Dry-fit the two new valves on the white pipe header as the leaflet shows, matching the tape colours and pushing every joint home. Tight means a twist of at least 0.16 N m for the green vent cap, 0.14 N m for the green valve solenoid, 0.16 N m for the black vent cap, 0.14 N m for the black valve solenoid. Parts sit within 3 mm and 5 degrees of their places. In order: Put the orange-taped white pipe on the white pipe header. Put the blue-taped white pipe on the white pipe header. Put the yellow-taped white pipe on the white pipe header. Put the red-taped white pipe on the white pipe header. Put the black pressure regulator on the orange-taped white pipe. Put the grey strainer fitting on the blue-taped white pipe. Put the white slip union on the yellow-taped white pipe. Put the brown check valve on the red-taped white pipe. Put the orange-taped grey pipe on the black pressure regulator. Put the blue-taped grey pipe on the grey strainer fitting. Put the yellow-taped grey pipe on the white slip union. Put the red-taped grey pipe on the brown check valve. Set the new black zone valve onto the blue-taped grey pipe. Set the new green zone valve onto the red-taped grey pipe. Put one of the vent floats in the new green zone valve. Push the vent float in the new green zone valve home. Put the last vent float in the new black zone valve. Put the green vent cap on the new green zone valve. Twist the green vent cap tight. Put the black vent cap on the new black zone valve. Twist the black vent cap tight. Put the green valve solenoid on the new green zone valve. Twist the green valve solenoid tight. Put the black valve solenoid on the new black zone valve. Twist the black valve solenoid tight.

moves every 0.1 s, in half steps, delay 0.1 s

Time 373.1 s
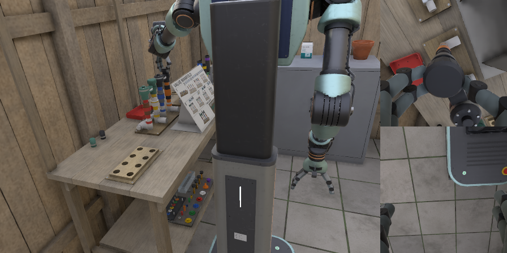C526 R608692481500600500407500536126t500425646i512574647m488574647e588579427 L449597652499600500556501417039t500530644i512471646m488477646e458551574

L508500493498618499500
L508500493497618498500
L506500492497620498500
L504500491497618498500
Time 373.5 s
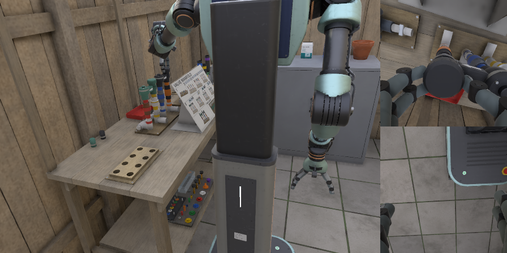C526 R609692481500600500407500536126t500425646i512574647m488574647e588579427 L449597653499600501474501403039t500530644i512471646m488477646e458551574

L504500488497618500500
L504500488497618500500t500467486i500533487
L504502488497618500500
L503502487497618500500
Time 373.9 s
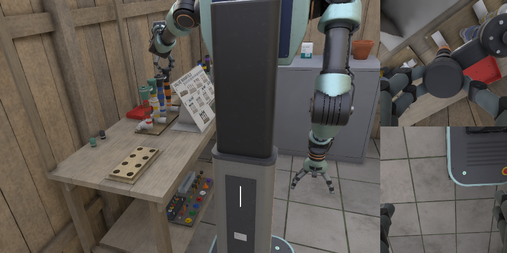C526 R609692481500600500407500536126t500425646i512574647m488574647e588579427 L450597654500600501410500456039t500529644i512471647m488476646e458550574

L500502487498616499500
L500502487498616499500
L500502487497620500500
L498504489499618502500
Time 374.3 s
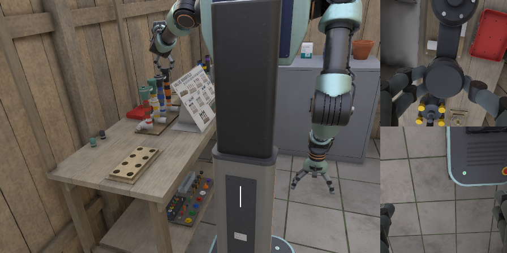C526 R609692481500600500407500536126t500425646i512574647m488574647e588579427 L450597654500600501408500539039t500530644i512471646m488476646e458550575

L498504489499618502500
L496502489499612502500
L496502492497576500500
L495502494499532502500
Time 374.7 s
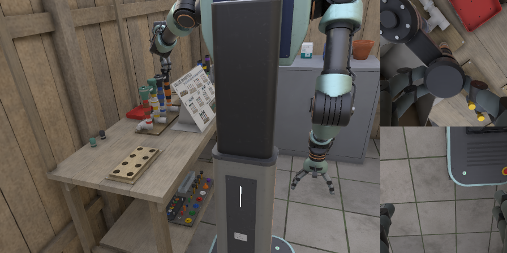C526 R609692481500600500407500536126t500425646i512574647m488574647e588579427 L450597653500600500465500594039t500530644i512472646m488477646e459550574

hold
hold
L500498497500500500500
hold
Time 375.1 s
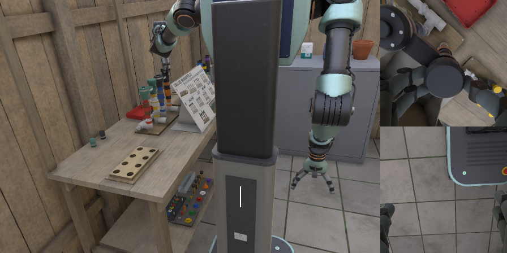C526 R609692481500600500407500536126t500425646i512574647m488574647e588579427 L450597653500600500472500596039t500530644i512472646m488477646e459550575

hold
hold
L502496497500500500500
hold
L500498497
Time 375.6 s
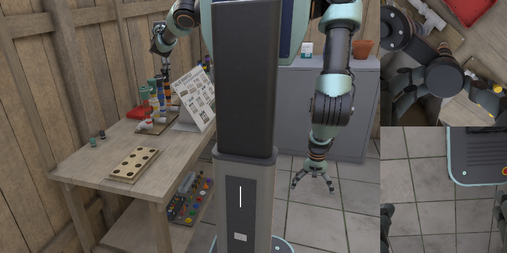C526 R609692481500600500407500536126t500425646i512574647m488574647e588579427 L451597653500600500472500596039t500530644i512472646m488477646e459550575

hold
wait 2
Lt500478494i500520495m500517495
L496498495502498501500t500496499i500504499m500503499
L496498492t500501500i500499500m500499500
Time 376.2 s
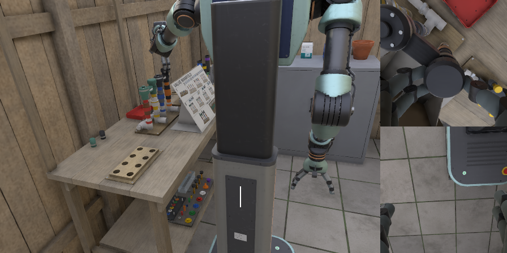C526 R609692481500600500407500536126t500425646i512574647m488574647e588579427 L451598654501600500472501596039t500530644i512472646m488477646e459550575

Lt500502500i500497500m500498500
Lt500502500i500496500m500496500
Lt500504500i500495500m500492500
Lt500505500m500488500
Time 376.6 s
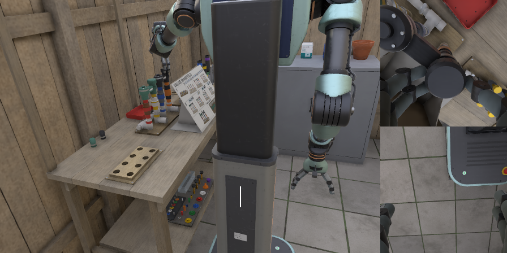C526 R609692481500600500407500536126t500425646i512574647m488574647e588579427 L450598653500600500471500596045t500534645i512469646m488475646e459550575

Li500497500
Lt500500501m500495500
hold
hold
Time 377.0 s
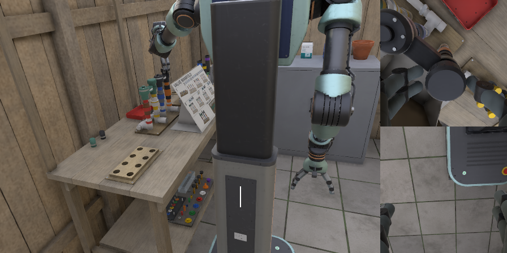C526 R609692481500600500407500536126t500425646i512574647m488574647e588579427 L450598653500600500471500596057t500539645i512466646m488464646e458550574

L501496498t500499500i500499501
L500494497500490500500
L501494496500468500500
L501494496500442500500
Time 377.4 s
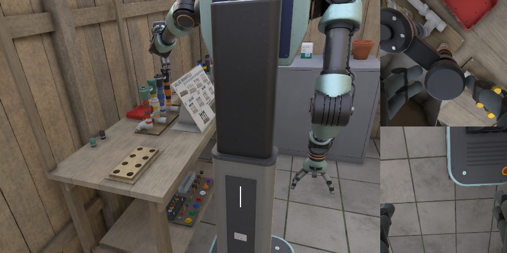C526 R609692481500600500407500536126t500425646i512574647m488574647e588579427 L450597653500600500469500595055t500537646i512465647m488464646e459550575

L501496496500412500500
L500496497500390500500
L501496496500384500500
L501494496500382500500
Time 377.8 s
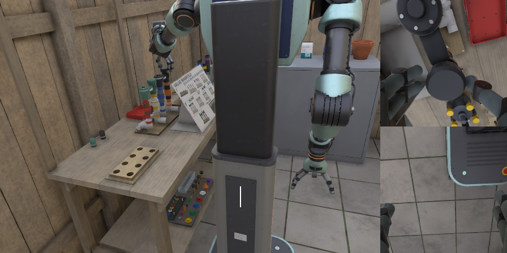C526 R609692481500600500407500536126t500425646i512574647m488574647e588579427 L450597653500600500421500561055t500537646i512464647m488464646e458550574

L501494496500382500500
L502494497500384500500
L502496497500382500500
L502498497500380500500
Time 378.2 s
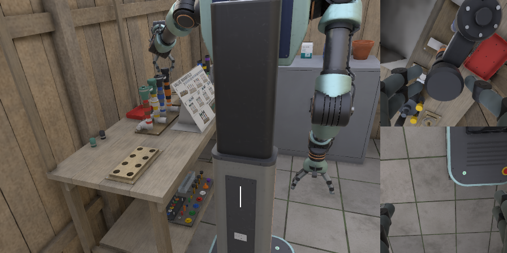C526 R609692481500600500407500536126t500425646i512574647m488574647e588579427 L450597653500600500402500481055t500537646i512464647m488464646e458550574

L502498497500380500500
L502496497500382500500
L501496496500382500500
L501496496500382500500
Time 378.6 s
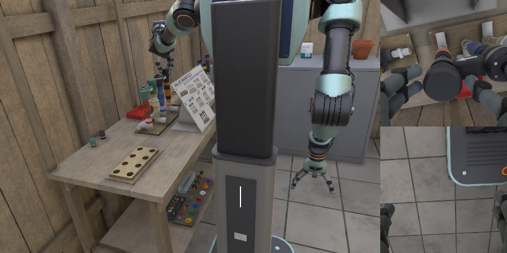C526 R609692481500600500407500536126t500425646i512574647m488574647e588579427 L450597653500600500451500413055t500537646i512464647m488464646e458550574

L502498497500382500500
L502498497500384500500
L502498497500382500500
L502496497500380500500
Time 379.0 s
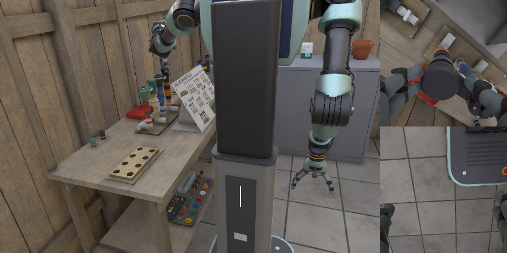C526 R609692481500600500407500536126t500425646i512574647m488574647e588579427 L450597652500600500533500406055t500537646i512464647m488464646e458550574

L504496498500382500500
L501496498500380500500
L501498498500380500500
L501496498499382502500
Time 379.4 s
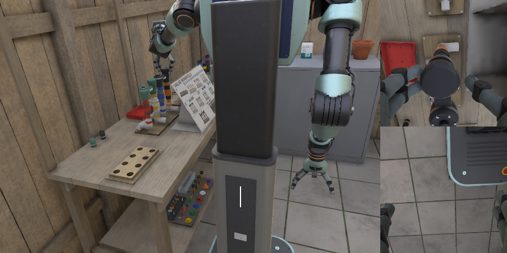C526 R609692481500600500407500536126t500425646i512574647m488574647e588579427 L450597653501600500593499464055t500537646i512464647m488464646e458550574

L501496498499382502500
L501496498502380501500
L501498498502380501500
L500498497500402500500
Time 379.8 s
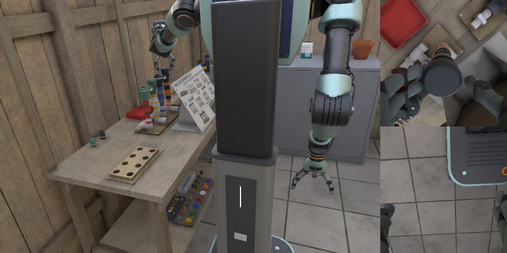C526 R609692481500600500407500536126t500425646i512574647m488574647e588579427 L450597653500600500588500548055t500537646i512464647m488464646e458550575

L502498497500444500500
L502496497
hold
hold
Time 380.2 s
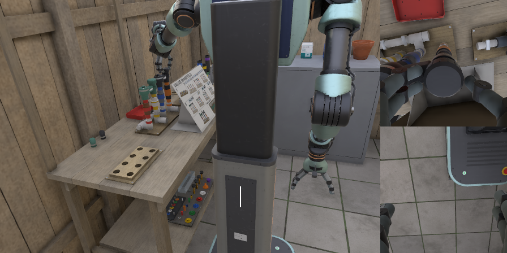C526 R609692481500600500407500536126t500425646i512574647m488574647e588579427 L450597653500600500557500582055t500537646i512464647m488464646e458550575

L500496497500502500500t500495500i500505500m500505501
L500498497500504500500
L501498498500506500500t500495500i500505500
L502498497500512500500t500495500i500506500m500505500
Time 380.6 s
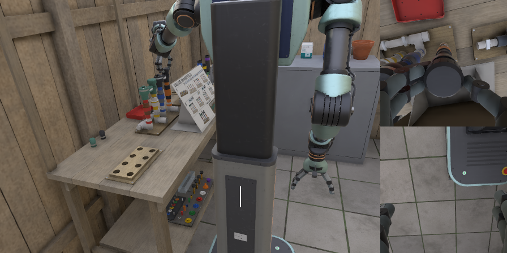C526 R609692481500600500407500536126t500425646i512574647m488574647e588579427 L450597653500600500559500581048t500533646i512468647m488468647e458550575

L502496497500528500500t500499500i500506500m500506500
L502498497500548500500i500501500
L502500497500574500500t500501500m500506500
L502502497500596500500t500491498i500507498m500505499
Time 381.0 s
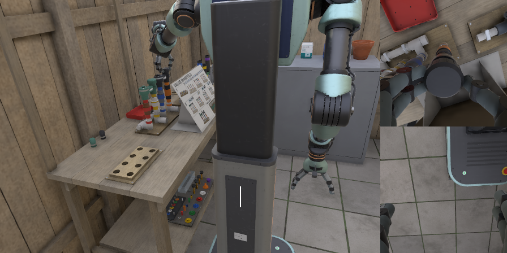C526 R609692481500600500407500536126t500425646i512574647m488574647e588579427 L450597653500600499578500563045t500533646i512469647m488472647e459550575

L502504497500608500500t500477493i500519495m500515495
L502504497501610498500t500465485i500529490m500525490
L502504497501608498500t500464484i500532489m500528489
L504502498500610500500t500464484i500533488
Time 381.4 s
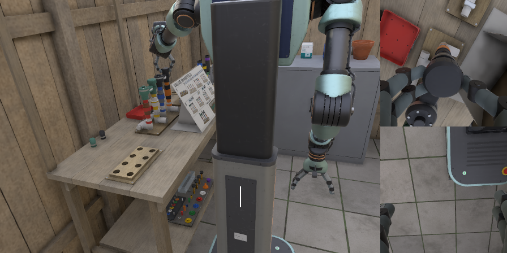C526 R609692481500600500407500536126t500425646i512574647m488574647e588579427 L450598652500600500600500491039t500529645i512470647m488475646e459550574

L504502498500610500500t500465484
L506502499501610498500
L507502498500610497500
L507500498498612499500
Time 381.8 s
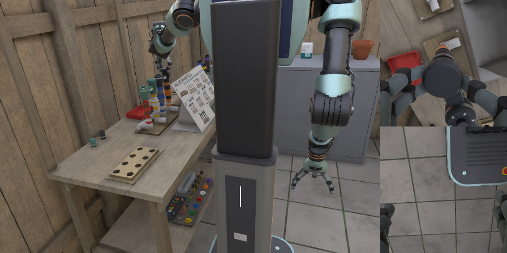C526 R608692481500600500407500536126t500425646i512574647m488574647e588579427 L449598652499600501563501423039t500528645i512470647m488475646e458551574

L508502496498610499500
L508502496498610499500
L505502494498612499500
L505502494498612499500
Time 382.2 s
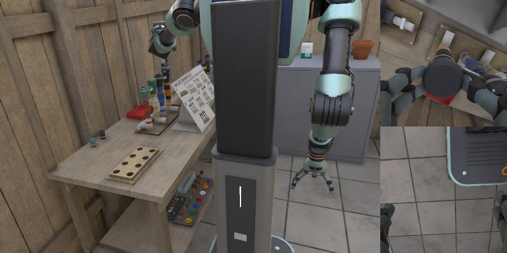C526 R609692481500600500407500536126t500425646i512574647m488574647e588579427 L449598653499600501489501401039t500528645i512470647m488475646e458551574

L505502494496608499500
L506502492497610500500
L504502491497610500500
L503502490498610499500
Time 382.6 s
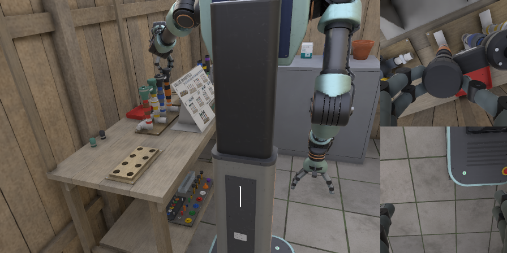C526 R609692481500600500407500536126t500425646i512574647m488574647e588579427 L449598654499600501422500438039t500528644i512470647m488475646e458551574

L503502490498612499500
L501502488498610499500
L501502488497610500500
L501504488497604500500
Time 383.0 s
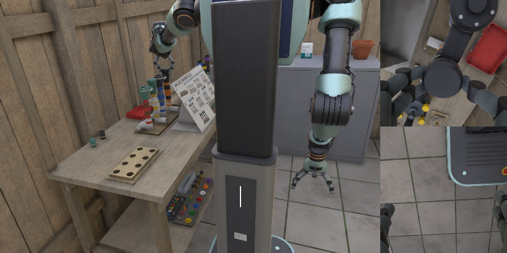C526 R609692481500600500407500536126t500425646i512574647m488574647e588579427 L450598654500600501401500514039t500528644i512470647m488475646e458550574

L500504487497564500500
L498502489498526499500
hold
L497502488
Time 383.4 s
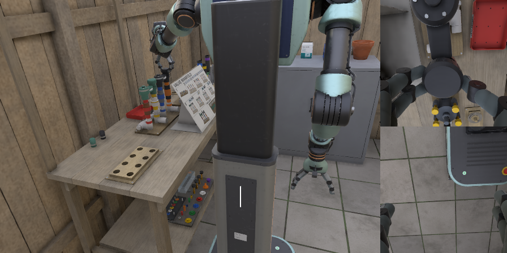C526 R609692481500600500407500536126t500425646i512574647m488574647e588579427 L450598654500600501414500551039t500528644i512470647m488475646e459550575

L497502488497500500500
L497502488497510500500
L498502489499524502500
L498502489499542502500
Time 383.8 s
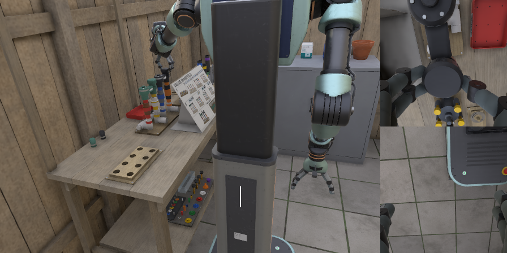C526 R609692481500600500407500536126t500425646i512574647m488574647e588579427 L450598654500600501417500556039t500528644i512470647m488475646e459550575

L498502489499552502500
L497502488498536499500
hold
L496502489499502502500
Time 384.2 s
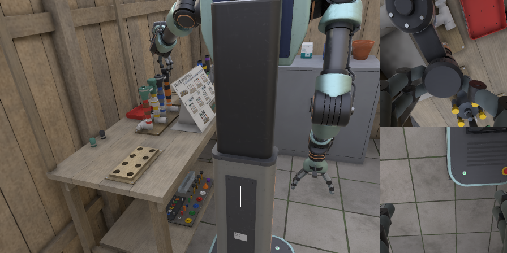C526 R609692481500600500407500536126t500425646i512574647m488574647e588579427 L450598654501600501435500576039t500528644i512470647m488475646e459550575

hold
hold
L497502490497518500500
L497502490497534500500
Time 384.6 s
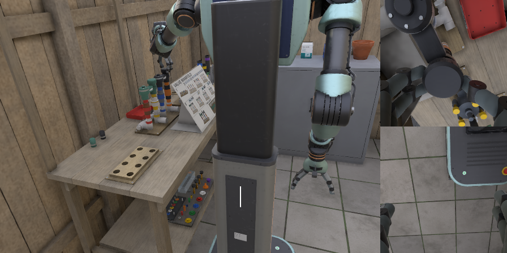C526 R609692481500600500407500536126t500425646i512574647m488574647e588579427 L450598654500600501437500578039t500528644i512470647m488475646e459550575

L497502490500528500500
hold
hold
L499498492t500473490i500525492m500521492
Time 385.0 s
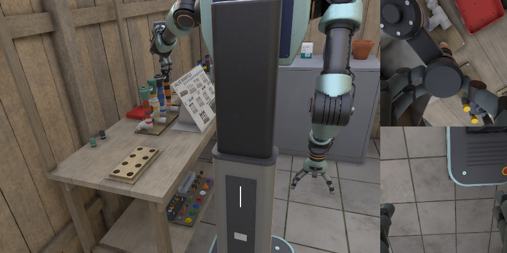C526 R609692481500600500407500536126t500425646i512574647m488574647e588579427 L450598654501600501450500587039t500529644i512470647m488475646e459550575

L503494492t500491498i500509498m500508498
Lt500501500i500499500m500499500
L502490494t500501500i500498500m500498500
L502474494t500502500i500496500m500496500
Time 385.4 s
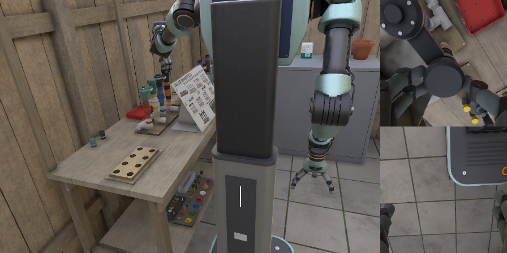C526 R609692481500600500407500536126t500425646i512574647m488574647e588579427 L451598653501600500450500586043t500532645i512470647m488475646e459550575

L499454494501496498500t500502500i500495500m500495500
L482430491502474497500t500505500m500491500
L460422487502450497500m500493500
L431460478502436497500t500503500i500499500
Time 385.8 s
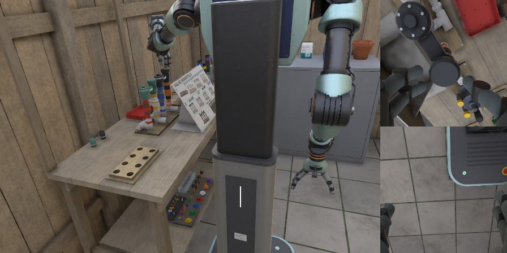C526 R609692481500600500407500536126t500425646i512574647m488574647e588579427 L448587653502600501440500580052t500535645i512465647m488468646e456548575

L409508471505428496500
L400546466505424496500
L404558467507422498500t500500501
L412564463507420498500
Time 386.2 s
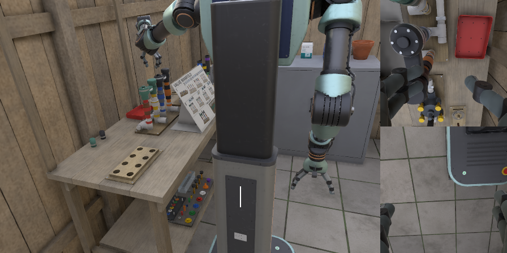C526 R609692481500600500407500536126t500425646i512574647m488574647e588579427 L429590648503600505408500539055t500537645i512465647m488465646e445544569

L419562458508422499500
L422562451509422502500
L425562443509424502500
L430562437510426503500
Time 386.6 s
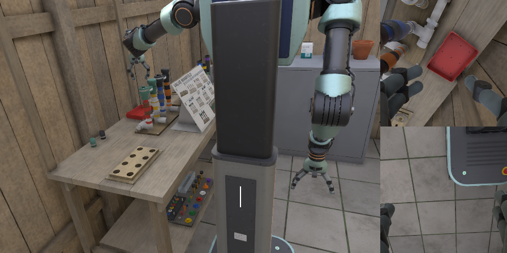C526 R609692481500600500407500536126t500425646i512574647m488574647e588579427 L411604639498599511402500482055t500537646i512465647m488465646e434543557

L434558435509428504500
L439556431506430505500
L443556429506432505500
L447556424507436508500
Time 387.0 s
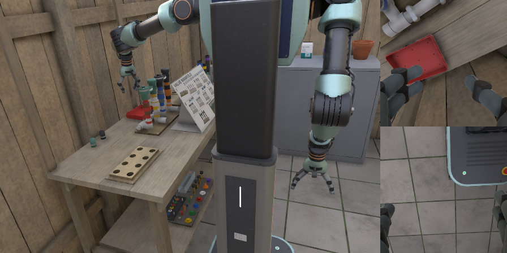C526 R609692481500600500407500536126t500425646i512574647m488574647e588579427 L397617626488598514424500436055t500537646i512465647m488465646e425537546

L446554416506438509500
L447552412506440509500
L448548407506442509500
L450544404503446510500
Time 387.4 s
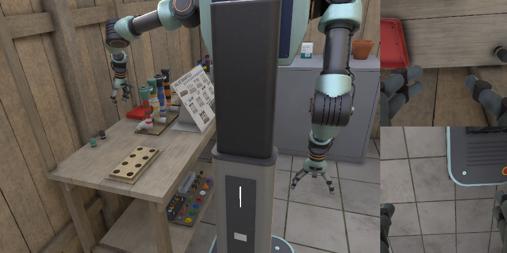C526 R609692481500600500407500536126t500425646i512574647m488574647e588579427 L385629610477597511459500409055t500537646i512465647m488465646e420530541

L452540405501452508500
L453536404500456510500
L452534401500462510500
L455532398500466510500
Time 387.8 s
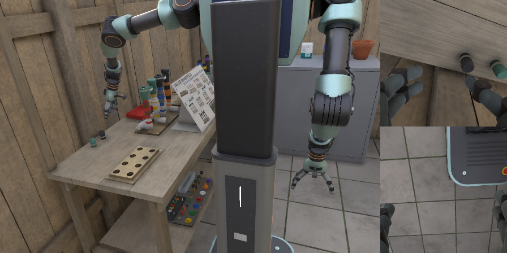C526 R609692481500600500407500536126t500425646i512574647m488574647e588579427 L373638590468595503492500400055t500537646i512465647m488465646e419528537

L456530396500470510500
L456526396498478509500
L460524401498484509500
L468520417498490506500
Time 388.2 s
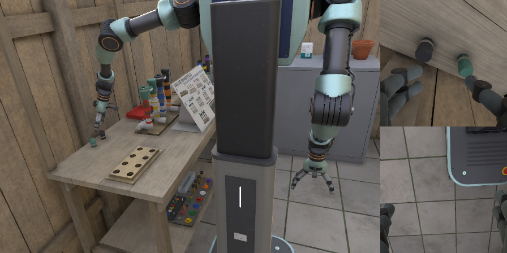C526 R609692481500600500407500536126t500425646i512574647m488574647e588579427 L363645568462592496511500401055t500537646i512465647m488465646e417530530

L478514440499494504500
L488506466
hold
hold
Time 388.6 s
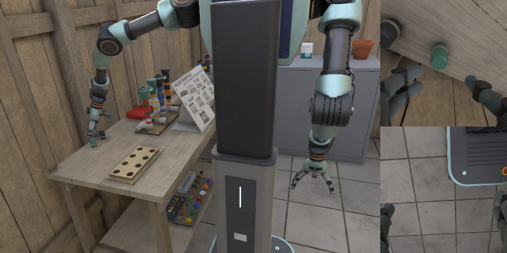C526 R608692481500600500407500536126t500425646i512574647m488574647e588579427 L358648557460591494515500401055t500537646i512465647m488465646e417533524

hold
hold
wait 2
L502498501
hold
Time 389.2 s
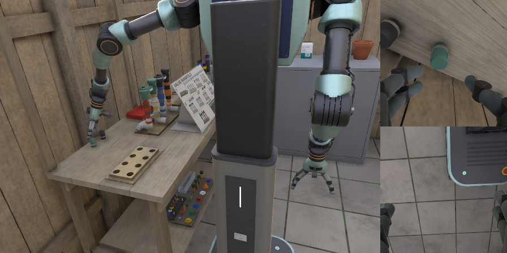C526 R609692481500600500407500536126t500425646i512574647m488574647e588579427 L358648557460591494515500401055t500537646i512465647m488465646e417533524

hold
L503496500
L502498501t500497500i500503500m500502501
L500514503t500495500i500505500m500505501
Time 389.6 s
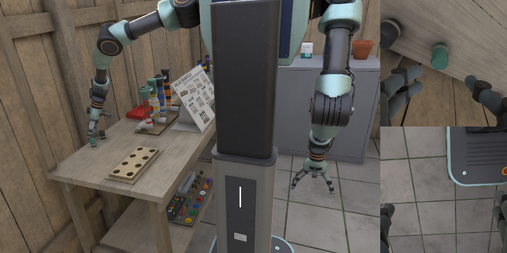C526 R609692481500600500407500536126t500425646i512574647m488574647e588579427 L358648558460591494515500401055t500537646i512465647m488465646e417533524

L500538503t500495500m500505500
L502548501500498500500t500494500i500505500m500505500
L504542501t500494500i500505500m500506500
L504528501t500494500i500505500m500505500
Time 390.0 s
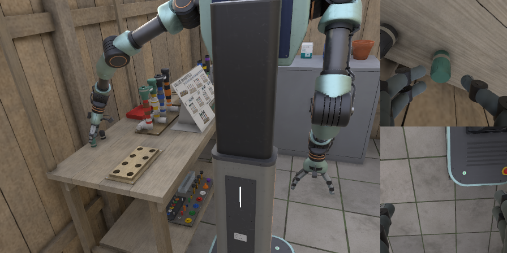C526 R609692481500600500407500536126t500425646i512574647m488574647e588579427 L357655558460591493516500401044t500531646i512470647m488470647e421545522

L503514500t500494500i500505500m500505500
Lt500494500i500505500m500505500
L501500498t500494500i500505500m500505500
L501498498t500494500i500505500m500505500
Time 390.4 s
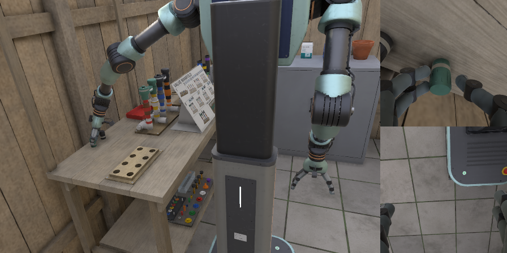C526 R609692481500600500407500536126t500425646i512574647m488574647e588579427 L358659558460591493516500401031t500524646i512476647m488476647e424551522

Lt500494500i500505500m500505500
Lt500494500i500505500m500506500
Lt500499500i500505500m500501500
Lt500489495i500508497m500508497
